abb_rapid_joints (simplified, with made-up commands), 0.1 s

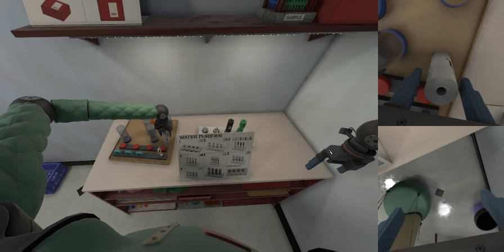R joints 101 99 -112 137 -100 84 -141, 438 -500 316, 0 0 -100, 0 -100 0, 110. L joints 73 49 -102 104 72 -69 63, 704 240 92, 0 0 -100, 5 -100 0, 55. Torso joints 861. Base. Head 7 47. Camera 140 7 820, 67 8 -74, 12 -99 0
T_ROB_R: MoveAbsJ [101.4,99.2,-112.2,137.4,-99.6,83.7,-141.0], v10, fine, tool0;
T_ROB_R: g_MoveTo 110.0;
T_ROB_L: MoveAbsJ [73.1,48.8,-102.0,104.3,71.9,-69.0,62.7], v10, fine, tool0;
T_ROB_L: g_MoveTo 54.8;
Set_torso [861.5];
Set_base [0.0,0.0,0.0];
Set_head [6.8,47.1];

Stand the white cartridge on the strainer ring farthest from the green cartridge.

T_ROB_L: MoveAbsJ [72.9,48.7,-102.0,104.1,71.7,-68.9,62.7], v30, fine, tool0;
